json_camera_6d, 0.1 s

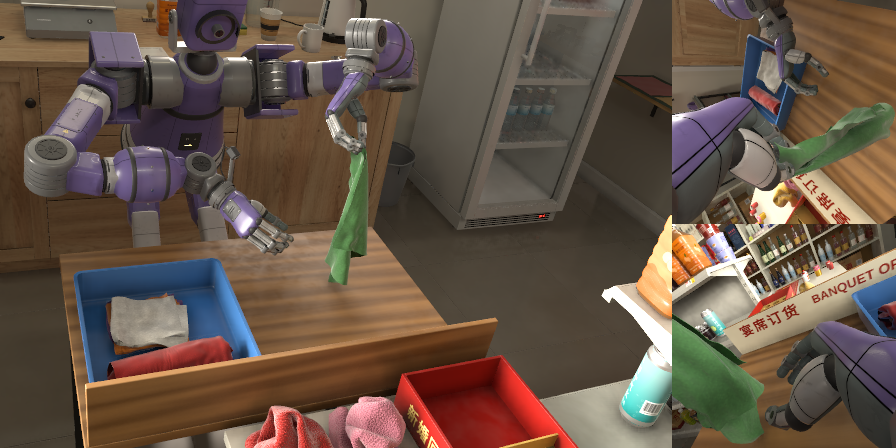R -110 19 1471, 78 42 48, 21 54 -82, 36, tips 15 21 124, 21 72 126, 4 72 125, -13 73 122. L 47 -157 1388, 42 91 -3, 90 -42 12, 0, tips 16 -43 123, 21 -56 125, 5 -52 124, -12 -50 122. Base. Camera 927, 16 -84 -52
{"right": {"position": [-0.110, 0.019, 1.471], "rotation": [0.595, -0.734, -0.327, 0.213, 0.536, -0.817], "gripper": 0.036, "thumb": [0.015, 0.021, 0.124], "index": [0.021, 0.072, 0.126], "middle": [0.004, 0.072, 0.125], "ring": [-0.013, 0.073, 0.122]}, "left": {"position": [0.047, -0.157, 1.388], "rotation": [-0.097, 0.074, 0.992, 0.901, -0.417, 0.120], "gripper": 0.000, "thumb": [0.016, -0.043, 0.123], "index": [0.021, -0.056, 0.125], "middle": [0.005, -0.052, 0.124], "ring": [-0.012, -0.050, 0.122]}, "base": [0.000, 0.000, 0.000]}

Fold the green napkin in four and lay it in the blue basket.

{"right": {"position": [-0.110, 0.019, 1.471], "rotation": [0.595, -0.734, -0.327, 0.213, 0.536, -0.817], "gripper": 0.036, "thumb": [0.015, 0.021, 0.125], "index": [0.021, 0.072, 0.125], "middle": [0.004, 0.072, 0.125], "ring": [-0.013, 0.073, 0.122]}, "left": {"position": [0.049, -0.159, 1.387], "rotation": [-0.070, -0.048, 0.996, 0.863, -0.504, 0.037], "gripper": 0.000, "thumb": [0.016, -0.054, 0.118], "index": [0.020, -0.046, 0.122], "middle": [0.004, -0.050, 0.123], "ring": [-0.012, -0.050, 0.122]}, "base": [0.000, 0.000, 0.000]}
